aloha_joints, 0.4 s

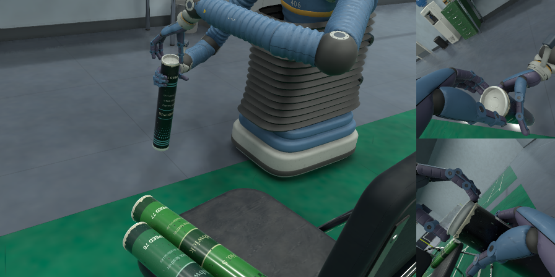R joints 35 34 -37 117 19 -9 108, 686 -6 500, 17 98 6, 98 -17 -3, 62, tips 8 5 144, 22 84 141, 7 80 142, -10 85 137. L joints 101 39 -81 116 72 -58 25, 689 -11 576, -11 -7 -99, -57 82 0, 65, tips 18 -20 148, 23 -101 143, 5 -99 143, -11 -115 137. Torso joints 51. Camera 1385 1251 1080, -49 -71 -50, -84 53 7
[1.761, 0.684, -1.407, 2.030, 1.261, -1.016, 0.429, 0.56, 0.018, -0.020, 0.148, 0.023, -0.101, 0.143, 0.005, -0.099, 0.143, -0.011, -0.115, 0.137, 0.608, 0.593, -0.648, 2.035, 0.325, -0.160, 1.884, 0.54, 0.008, 0.005, 0.144, 0.022, 0.084, 0.141, 0.007, 0.080, 0.142, -0.010, 0.085, 0.137, 0.051]

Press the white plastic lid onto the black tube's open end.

[1.761, 0.677, -1.407, 2.024, 1.260, -1.017, 0.430, 0.43, 0.018, -0.023, 0.148, 0.023, -0.100, 0.144, 0.006, -0.093, 0.143, -0.011, -0.115, 0.137, 0.609, 0.594, -0.648, 2.035, 0.328, -0.162, 1.886, 0.40, 0.010, 0.015, 0.146, 0.021, 0.072, 0.140, 0.008, 0.079, 0.142, -0.010, 0.083, 0.137, 0.051]
